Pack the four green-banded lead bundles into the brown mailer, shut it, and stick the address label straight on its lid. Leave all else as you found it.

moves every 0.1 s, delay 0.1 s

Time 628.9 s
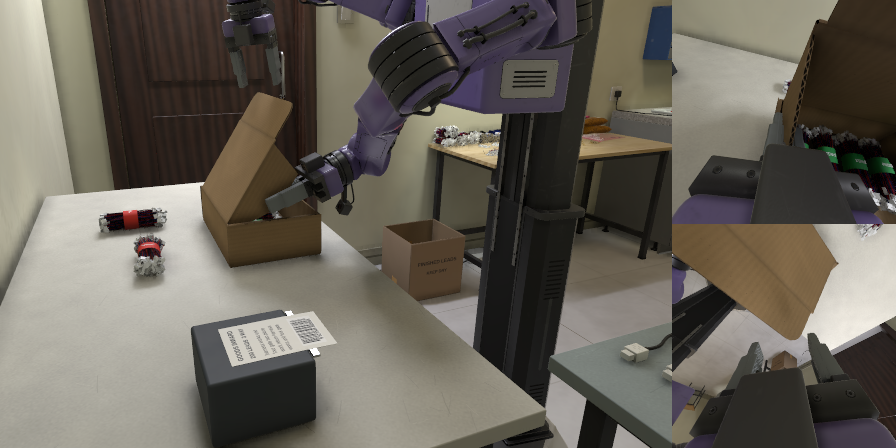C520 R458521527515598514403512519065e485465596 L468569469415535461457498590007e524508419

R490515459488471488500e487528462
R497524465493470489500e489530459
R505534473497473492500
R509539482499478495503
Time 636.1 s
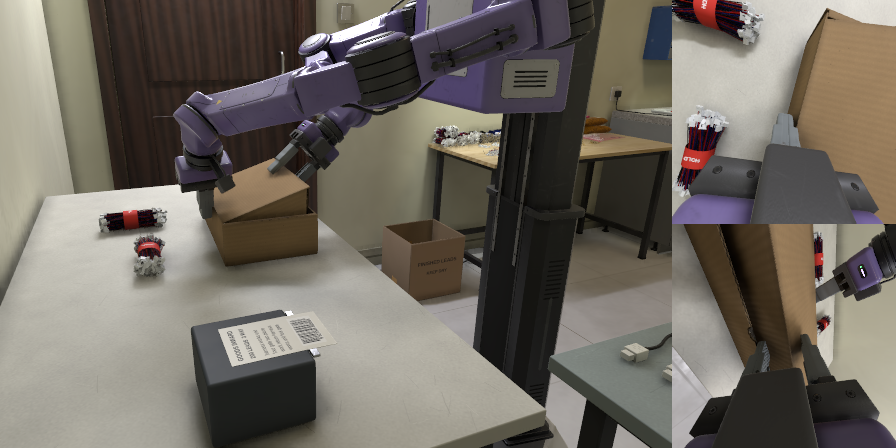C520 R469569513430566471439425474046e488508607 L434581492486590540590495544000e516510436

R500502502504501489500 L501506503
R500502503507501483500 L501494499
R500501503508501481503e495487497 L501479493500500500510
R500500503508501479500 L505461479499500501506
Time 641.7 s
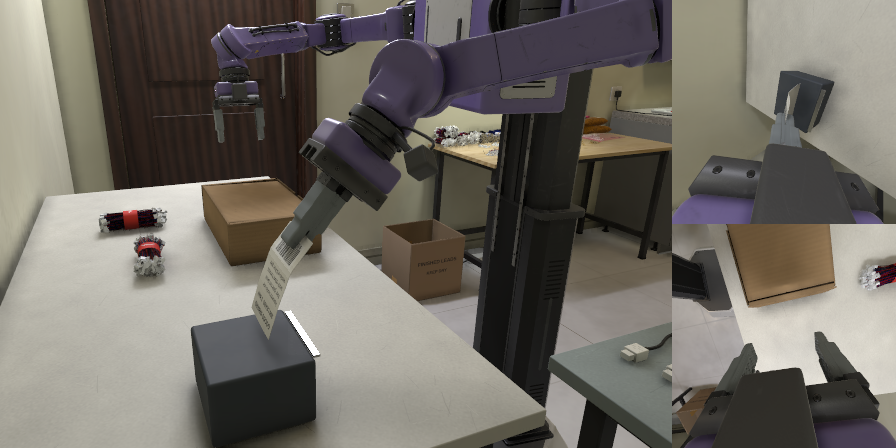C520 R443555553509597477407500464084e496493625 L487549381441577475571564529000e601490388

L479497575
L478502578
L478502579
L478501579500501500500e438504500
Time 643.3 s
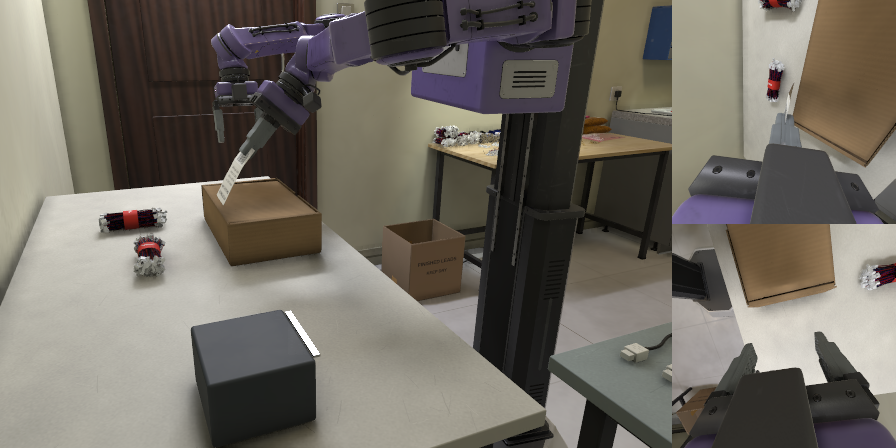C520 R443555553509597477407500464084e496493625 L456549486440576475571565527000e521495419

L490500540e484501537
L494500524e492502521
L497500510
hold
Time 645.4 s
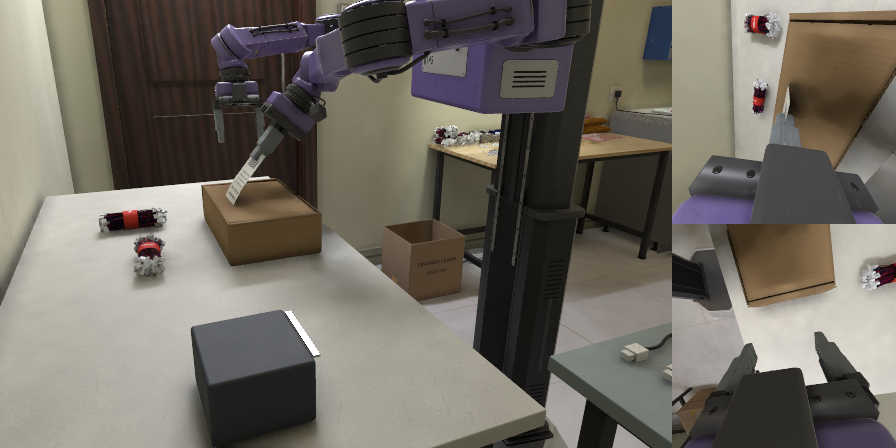C520 R443555553509597477407500464084e496493625 L461558503441577475571564530000e513500437

L514525506
L511526504e501513506
L508525503e502515504
L505520502
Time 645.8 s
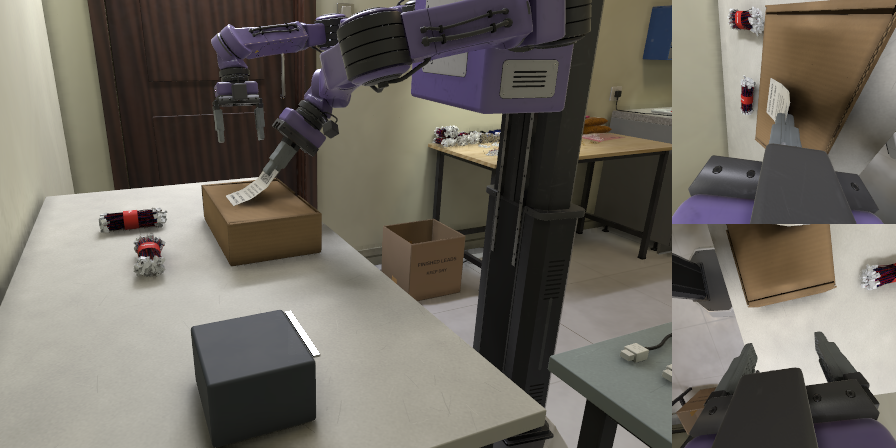C520 R443555553509597477407500464084e496493625 L465565505441577474570564530000e513503439

L502514501500500500513
L500507500
hold
hold
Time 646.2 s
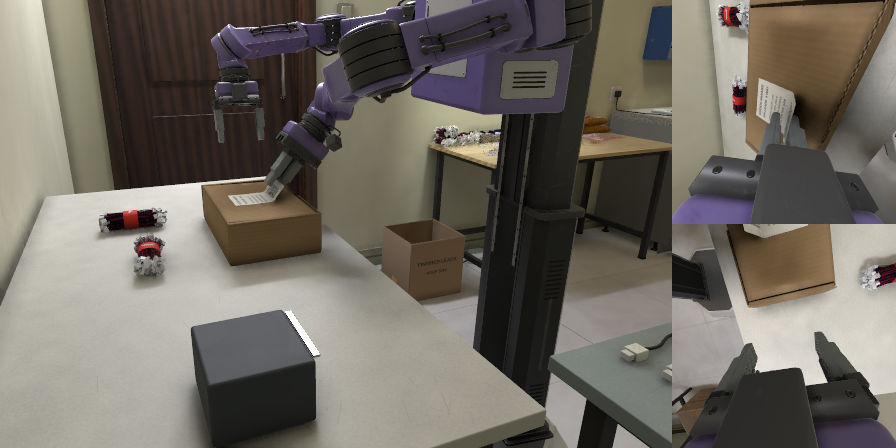C520 R443555553509597477407500464084e496493625 L466571505441577474570564530013e513506440

L502498500
L507491502
L513482505501500499500
L514477506502500496500e499491497
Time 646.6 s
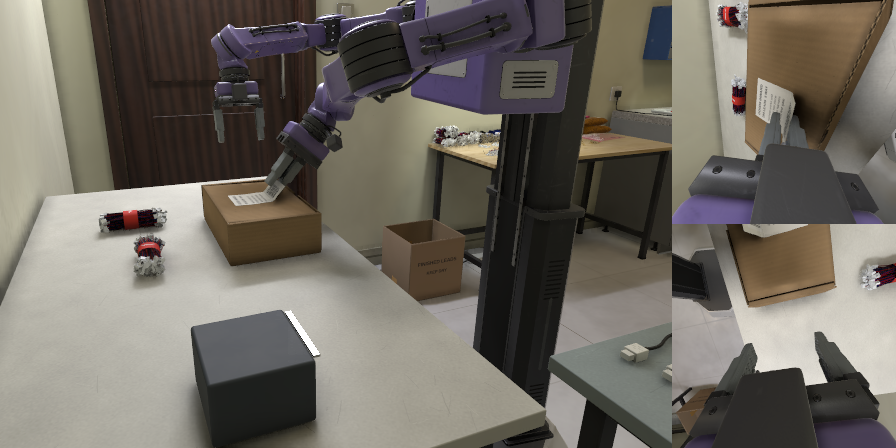C520 R443555553509597477407500464084e496493625 L467570505441577474571564530013e513506440

L510478504504500490500e500491493
L499486499507500482500e502495490
R500500500 L489493495510500475500e504499486
L481497492512499471500e504503489
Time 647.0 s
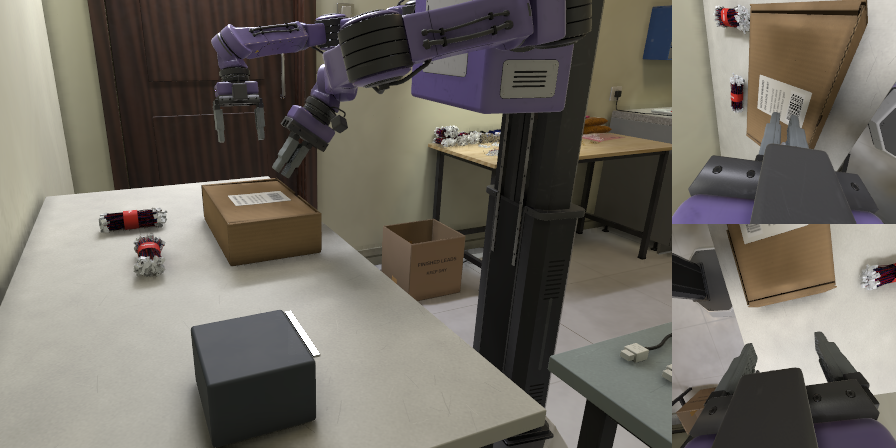C520 R443555553509597477407500464084e496493625 L470563507449583478577556532013e513502438

L480498491513500470500e503505494
L481498492512500473500e501504500
L485497494511500477500e499503505
L489498496508500483500e498502507
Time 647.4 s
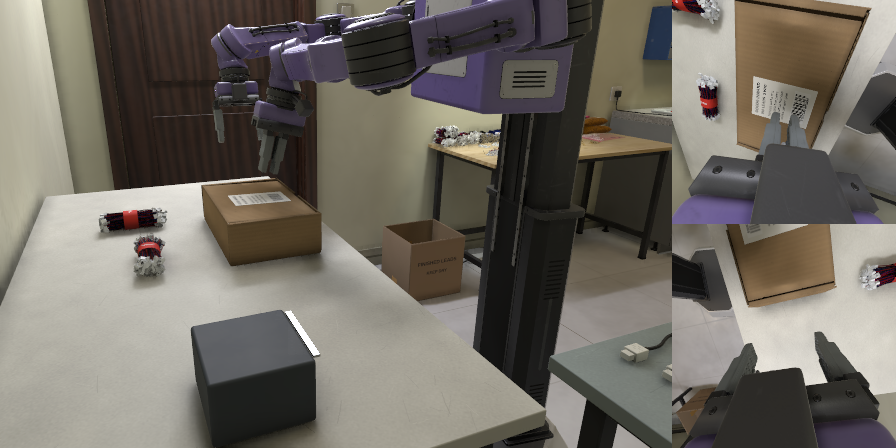C520 R443555553509597477407500464084e497493625 L464562504481598491590521538013e514504435

L493498497505500489500e498501506
hold
L499499500
hold
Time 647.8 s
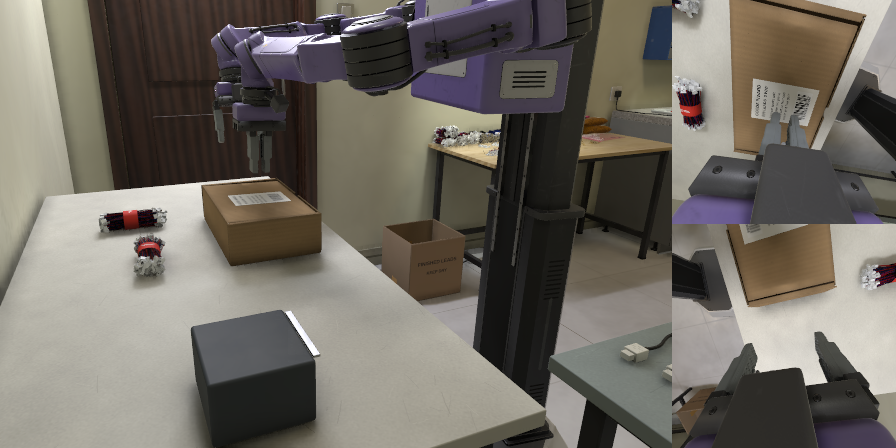C520 R443555553509597477407500464084e497493625 L461562503497600499592503539013e514504437

L500500500500500500500
hold
hold
hold
L500512499
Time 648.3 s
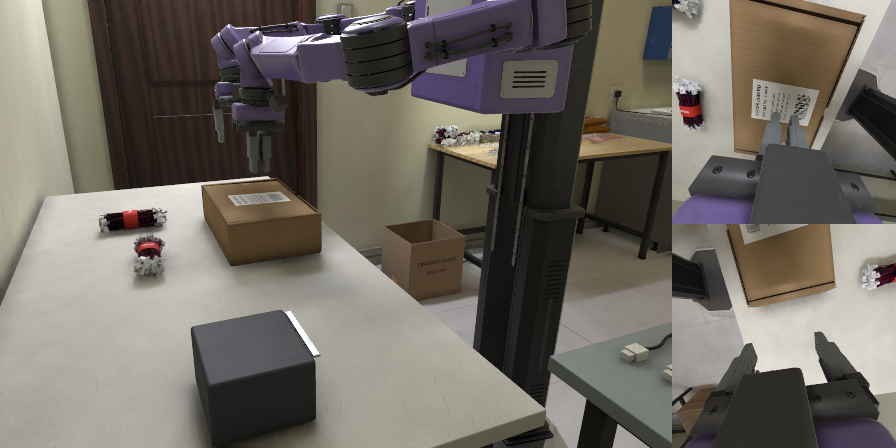C520 R443555553509597477407500464084e497493625 L461562503498600499592503539013e514504437

L499524499
L498533498e504518504
L498533499e505519504
L499528499
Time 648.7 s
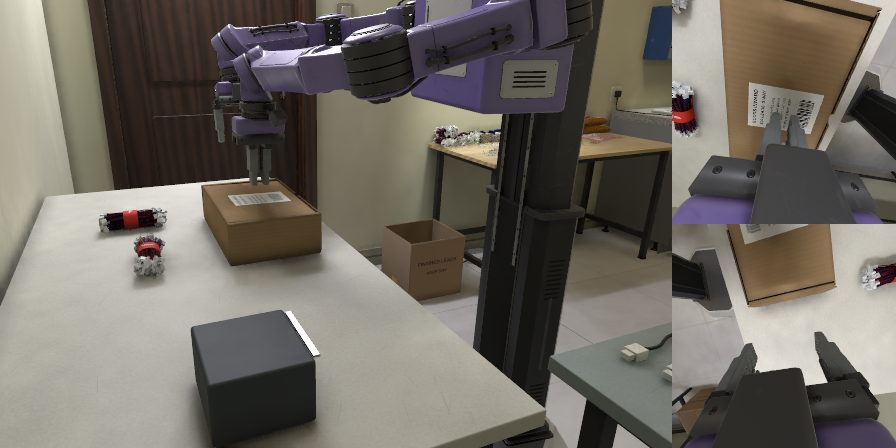C520 R443555553509597477407500464084e497493625 L460570502498600499592503539013e514507438

L500522500
L500513499
L500505500
L500496500500499500500
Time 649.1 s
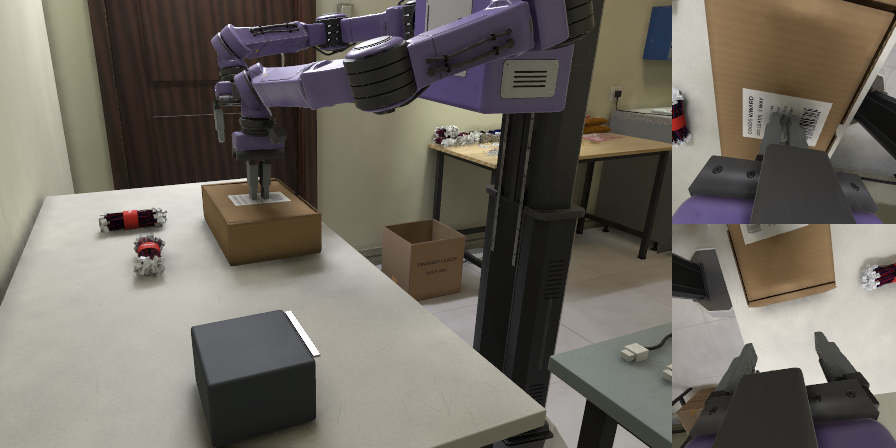C520 R443555553509597477407500464084e496493625 L460576502497600499592503539013e515511439

L500489500
L500488500
L501491500500500500540
L501497499500500500540
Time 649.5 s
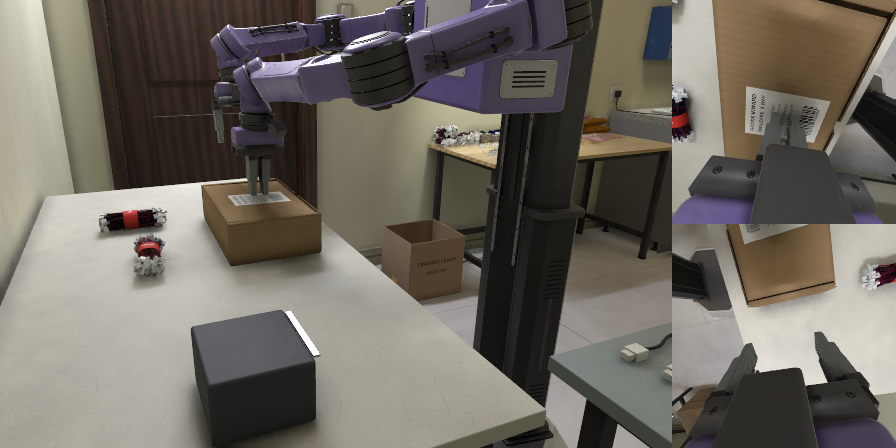C520 R443555553509597477407501464084e496493625 L460573502497600499592503540013e515509439

L500499499500500500540
L500500500500500500515
L500500500
hold
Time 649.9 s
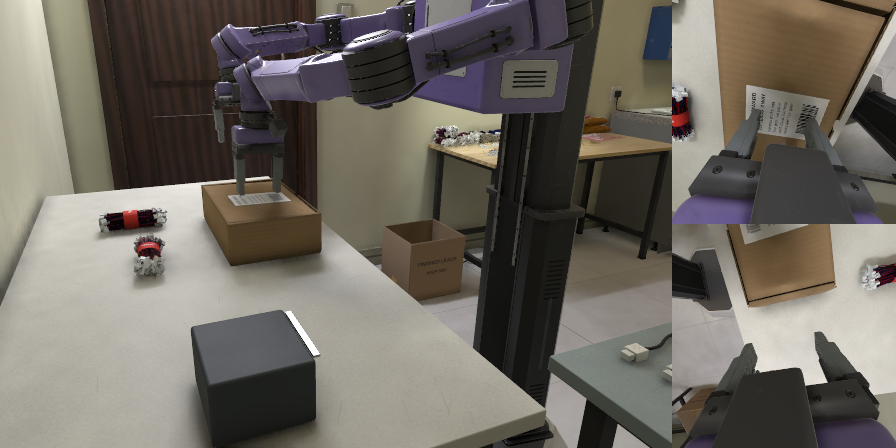C520 R443555553509597477407500464084e497493625 L460573502497600499592503540064e515509439

L500501500
L500508500500500502500e502508501
L500515500499500503500e503511501
L500514500500500501500
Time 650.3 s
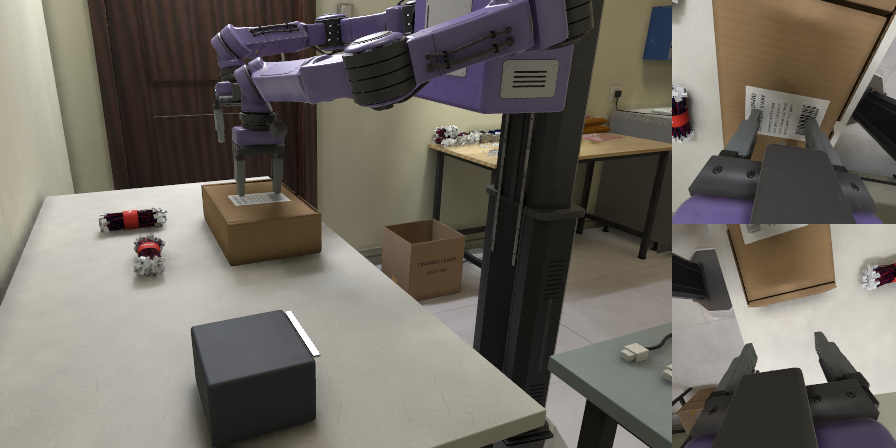C520 R443555553509597477407500464084e497493625 L460574502496600499592504540064e515509439

L500508500500500498500
L500505500501500496500
L500502499501500496500
L501489499
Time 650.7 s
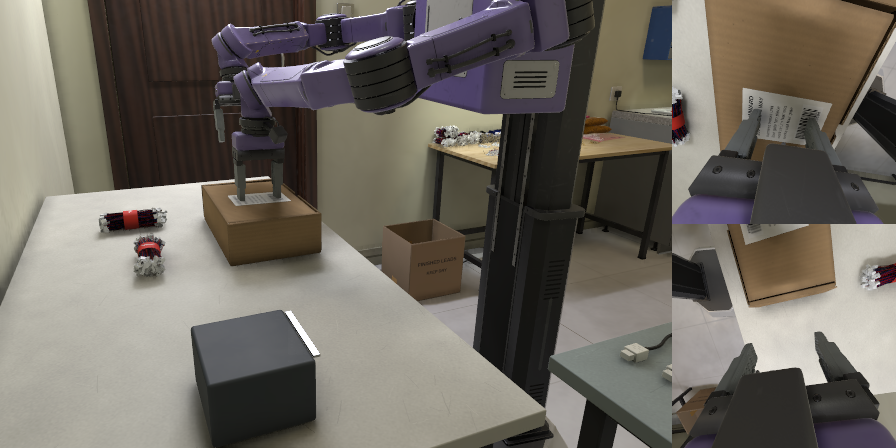C520 R443555553509597477407500464084e496493625 L460576502498600499592502540064e515511440

L504473495501500498506e499488490
L518462480e506484468
L534460462500500500506e516482447
L547466448e526483435
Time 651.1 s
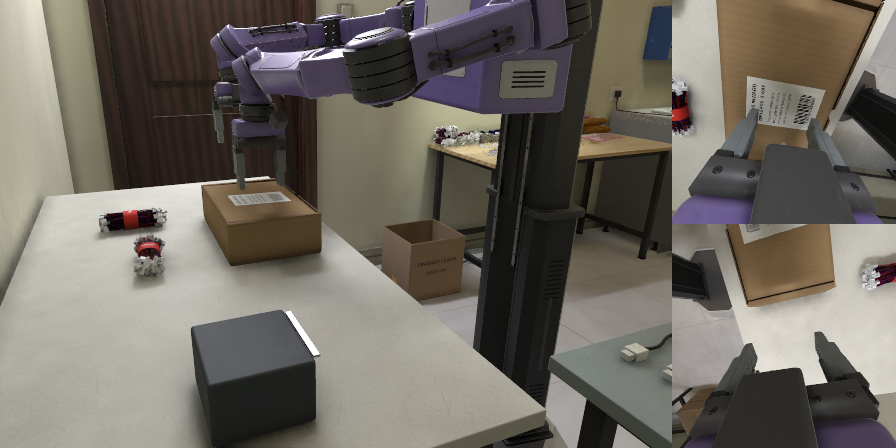C520 R443556554509597477407501464084e496493625 L463567499500600500592500540076e515508436

L551471444500500500504e533482435
L545477451e534485445
L535483462e529486459
L521490477e518491477
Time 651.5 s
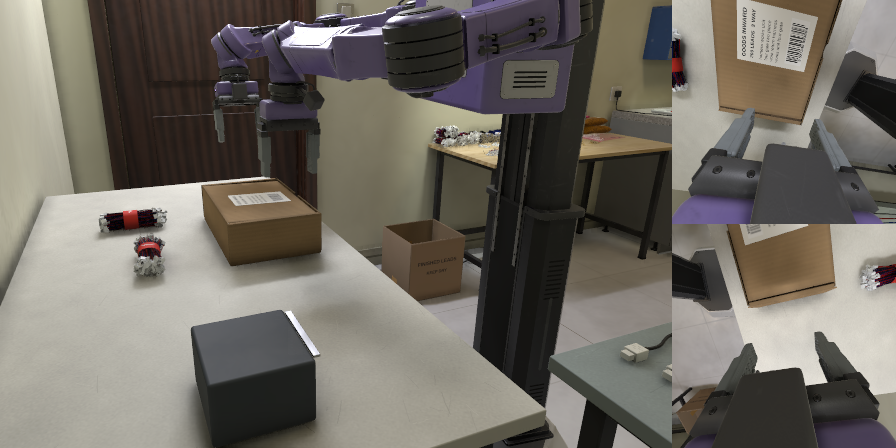C520 R443555553509597477407500464084e496493625 L479557481498600501592501540080e526502414

Le509496489
L503499497
hold
hold
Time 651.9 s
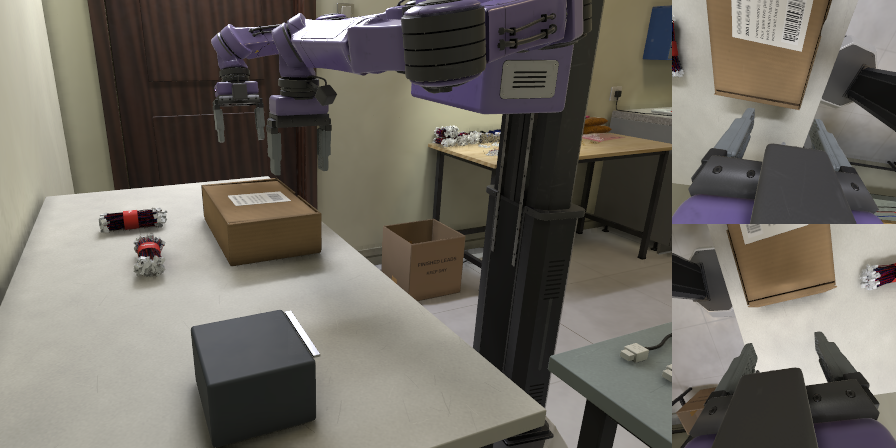C520 R443555553509597477407500464084e497493625 L483556477499600500592501540080e531500408

hold
hold
hold
hold
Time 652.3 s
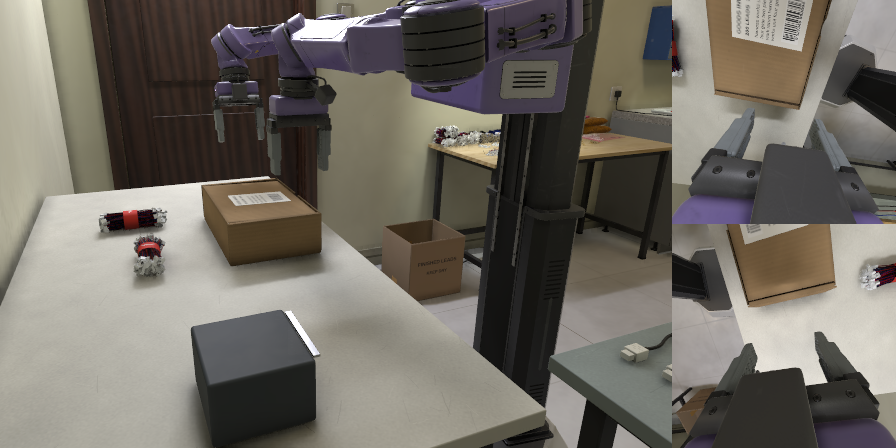C520 R443555553509597477407500464084e497493625 L483556477500600500592500540080e530500408

hold
hold
hold
hold
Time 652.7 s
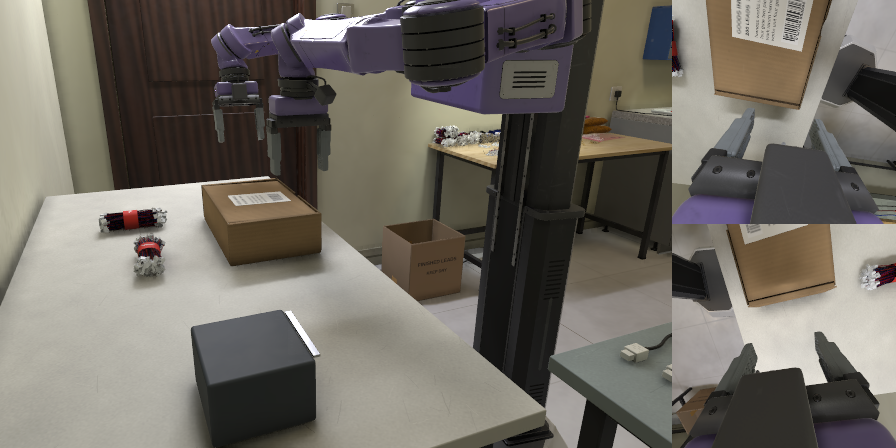C520 R443555553509597477407500464084e497493625 L483556477500600500592500540080e530500408

done
